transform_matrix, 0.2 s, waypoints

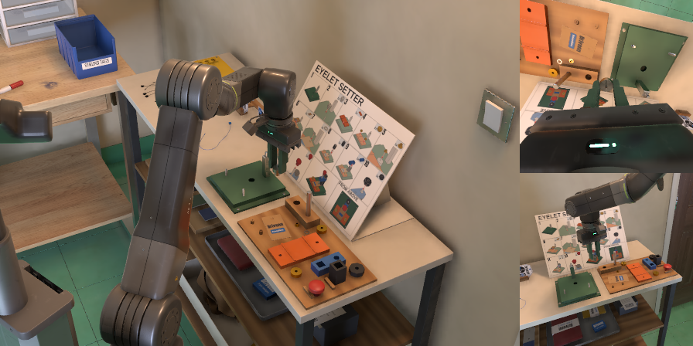R 638 121 127, 0 -1 -100, 14 99 -1, 23. Base. Camera -492 -709 1136, 63 50 -59, 62 -79 0
matrix: -0.990 0.138 -0.003 0.638 0.138 0.990 -0.009 0.121 0.001 -0.009 -1.000 0.127; gripper: 0.023
base: 0.000 0.000 0.000

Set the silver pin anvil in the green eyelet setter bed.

matrix: -0.991 0.137 0.000 0.647 0.137 0.991 -0.004 0.169 -0.001 -0.004 -1.000 0.115; gripper: 0.014
